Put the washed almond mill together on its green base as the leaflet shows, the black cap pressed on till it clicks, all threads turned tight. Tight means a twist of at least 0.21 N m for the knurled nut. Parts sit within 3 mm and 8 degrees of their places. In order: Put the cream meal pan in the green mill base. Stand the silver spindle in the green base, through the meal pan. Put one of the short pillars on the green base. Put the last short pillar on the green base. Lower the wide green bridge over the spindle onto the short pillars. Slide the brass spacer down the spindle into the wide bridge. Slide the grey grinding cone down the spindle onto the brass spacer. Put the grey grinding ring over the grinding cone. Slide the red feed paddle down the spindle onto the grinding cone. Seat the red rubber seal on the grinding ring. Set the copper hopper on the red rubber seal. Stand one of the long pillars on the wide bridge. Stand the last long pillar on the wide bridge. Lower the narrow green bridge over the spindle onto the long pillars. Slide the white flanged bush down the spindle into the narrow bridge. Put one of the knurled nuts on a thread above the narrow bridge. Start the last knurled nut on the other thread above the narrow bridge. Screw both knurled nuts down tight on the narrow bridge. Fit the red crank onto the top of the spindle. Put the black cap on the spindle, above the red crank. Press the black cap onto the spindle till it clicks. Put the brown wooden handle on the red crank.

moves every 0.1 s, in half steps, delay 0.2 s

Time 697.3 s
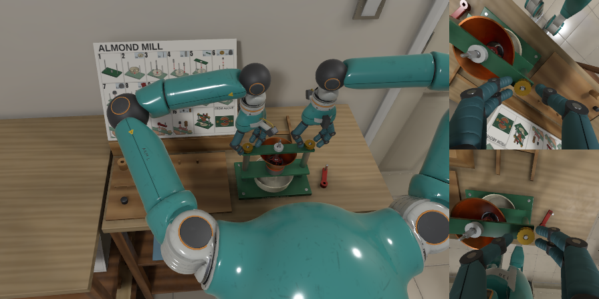C550 R565677404501600500597499524036t500473645i512527647m488526647e636608387 L521677399502600501424502435037t500527646i512473647m488474646e448635387

R501444499500444500500e506508503 L431474485500484500500
R501446499500436500500 L409490479500478500500
R503450500500432500500 L396502477500472500500
R504454499499430499500 L395510476499468501500
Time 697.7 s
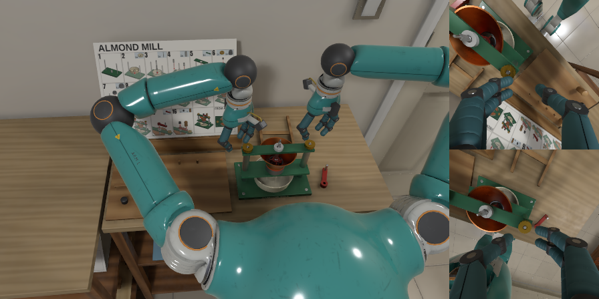C550 R565666404500600500584500554035t500473645i512526646m488526647e637607386 L509671396502600501430502428036t500527646i512474647m488474646e441632381

R509456497499430499500 L399514477499464501500e422504408
R509458497500430500500 L402518477497462500500e432500402
R510462496500430500500 L406520479497464500500e442502401
R511466495500430500500 L407524480500464500500e454500398
